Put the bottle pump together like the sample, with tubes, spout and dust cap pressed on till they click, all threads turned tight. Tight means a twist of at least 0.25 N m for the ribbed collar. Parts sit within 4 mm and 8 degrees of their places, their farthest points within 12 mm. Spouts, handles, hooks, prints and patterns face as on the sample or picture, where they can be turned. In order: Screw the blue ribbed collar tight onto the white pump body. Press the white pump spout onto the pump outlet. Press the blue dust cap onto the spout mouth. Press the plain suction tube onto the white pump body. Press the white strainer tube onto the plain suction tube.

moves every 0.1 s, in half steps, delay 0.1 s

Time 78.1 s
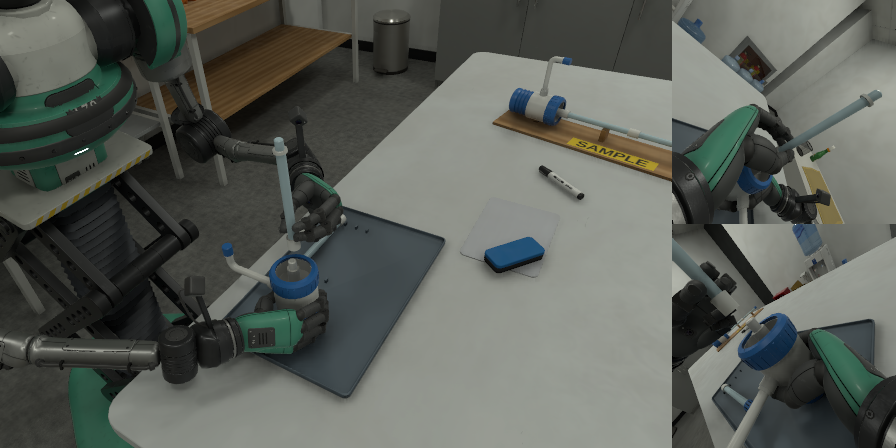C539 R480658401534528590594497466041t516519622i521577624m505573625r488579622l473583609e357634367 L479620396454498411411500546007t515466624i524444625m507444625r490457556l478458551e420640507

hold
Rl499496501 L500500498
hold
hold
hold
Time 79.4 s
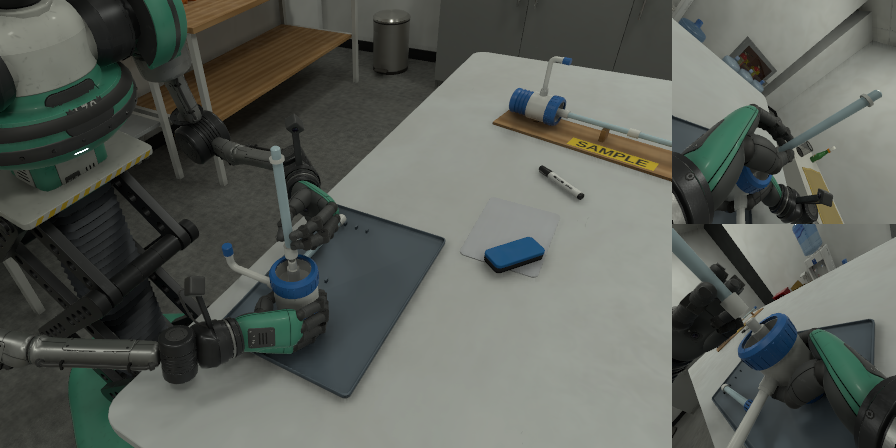C539 R480658401534528590594497466041t516519622i521577624m505573625r488579622l473583609e357634367 L479622394455497411411500546007t515466624i524444625m507444625r490457556l478458551e419641506

L500516500
L500518500
L500516500
L500516500e503500505
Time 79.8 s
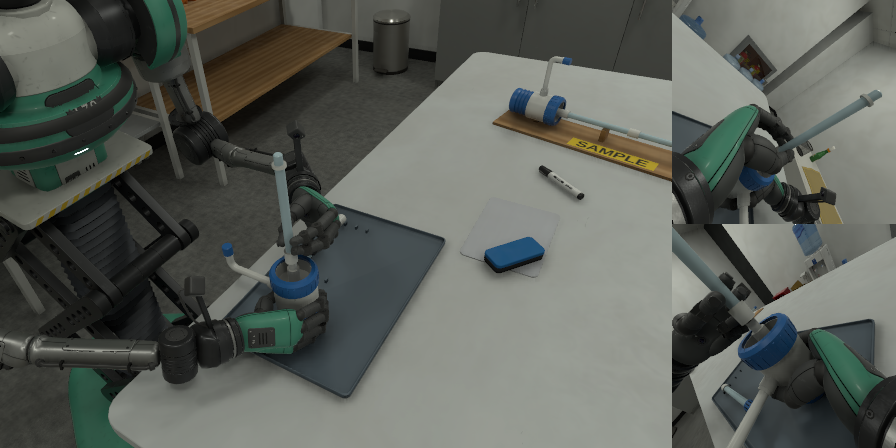C539 R480658401534528590594497466041t516519622i521577624m505573625r488579622l473583609e357634367 L479625394455496411411499545007t515466624i524444625m507444625r490457556l478458551e418641506

L500516500e508498509
L502514500
hold
L500502500
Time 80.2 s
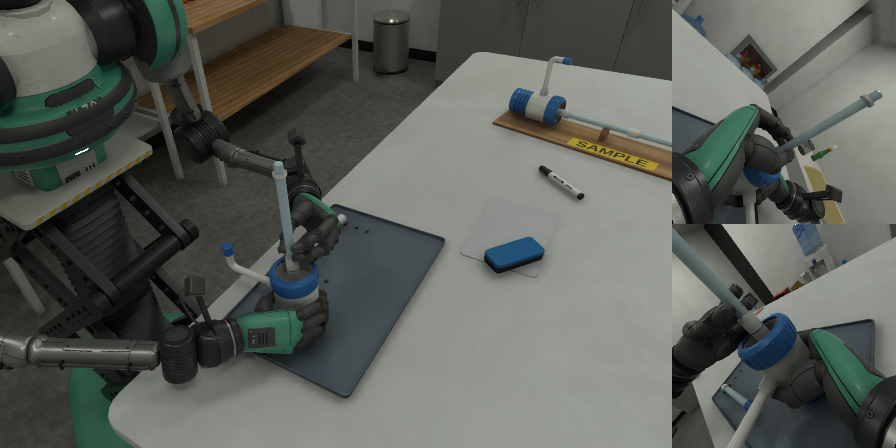C539 R480658401534528590594497466041t516519622i521577624m505573625r488579622l473583609e357634367 L479628394455496411411499545007t515466624i524444625m507444625r490457556l478458551e419641507

hold
hold
hold
L500504500499500496500t507459477i495522490m498520489
Rt503546483r501493499l500496501 L500508500498500492500t509453470i494525487m497523486
